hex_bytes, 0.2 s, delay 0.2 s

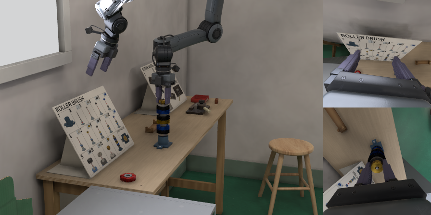R 8 499 2050, 0 100 0, 86 0 -51, 32. L -253 327 1850, -39 90 18, 42 0 91, 92. Base. Camera 709, 0 25 97, 100 0 0

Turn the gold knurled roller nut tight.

8017FF8007EE7EFA0DFFF800800800800800800044800800800
